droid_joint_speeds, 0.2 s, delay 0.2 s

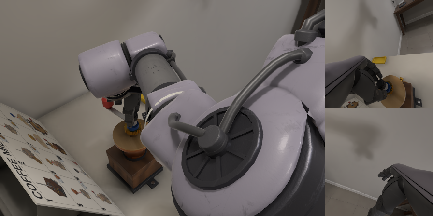R joints -43 117 121 20 -28 99, 487 -386 1169, 0 0 -100, 100 0 0, 96, tips 15 -12 123, 26 105 124, 5 106 125, -16 106 122, -40 102 103. L joints -28 56 112 64 -41 -25, 349 427 972, -2 1 -100, -82 57 2, 31, tips 15 -23 125, 23 -70 126, 5 -69 125, -11 -40 64, -27 -37 58. Torso joints 725. Base. Camera -80 621 1455, 60 -38 -70, -52 -85 2

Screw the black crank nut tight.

[0.00, 0.00, 0.00, 0.00, 0.00, 0.01, 0.00, 0.000, 0.000, 0.000, 0.000, 0.000, 0.000, 0.000, 0.000, 0.000, 0.000, 0.000, 0.000, 0.000, 0.000, 0.000, 0.23, -0.98, 0.09, -1.93, -0.93, 2.08, 0.68, 0.000, 0.000, 0.000, 0.000, 0.000, 0.000, 0.000, 0.000, 0.000, 0.000, 0.000, 0.000, 0.000, 0.000, 0.000, 0.000, 0.000, 0.000, 0.00]
